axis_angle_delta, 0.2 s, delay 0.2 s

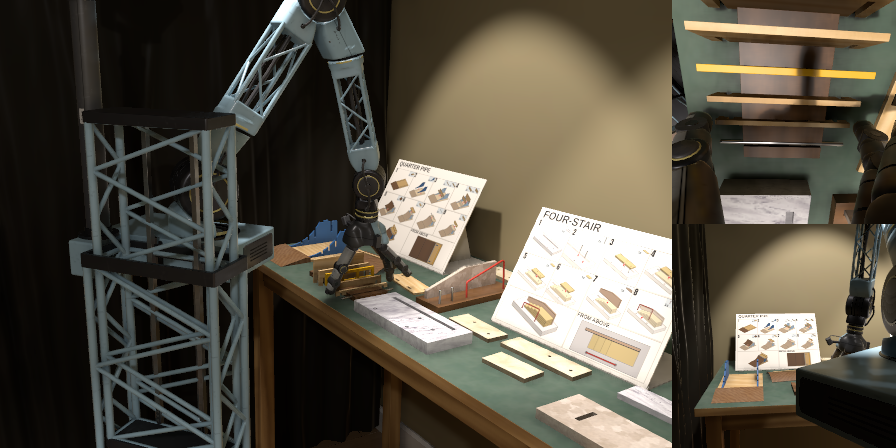R 395 -263 887, 11 9 -99, 79 -61 3, 152, tips 0 -93 176, 30 122 159, 0 90 178, -30 125 157. Camera -1328 -897 1505, 90 37 -25, 38 -92 1

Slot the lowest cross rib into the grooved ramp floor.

position: 0.0 -0.1 -1.3; rotation: -0.30 -0.92 0.24 0.1; thumb: 0.0 0.0 0.0; index: 0.0 0.4 -0.4; middle: 0.0 0.0 0.0; ring: 0.0 -0.1 0.0
